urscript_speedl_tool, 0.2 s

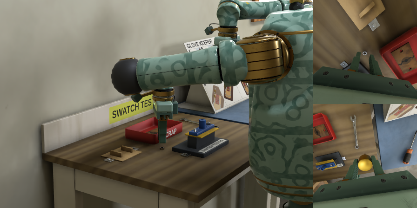R 247 325 1797, -1 100 0, 56 1 83, 37. L 24 488 1528, 0 100 -1, -11 1 99, 26. Base. Camera 1387, 0 24 97, 100 -1 0

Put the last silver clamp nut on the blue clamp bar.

speedl(in_tool([0.000, 0.000, 0.000, 0.00, 0.00, 0.00]), a=5) # right
rq_move(181) # right
speedl(in_tool([0.000, 0.000, 0.000, 0.00, 0.00, 0.00]), a=5) # left
rq_move(194) # left
set_base([0.000, 0.000, 0.00])
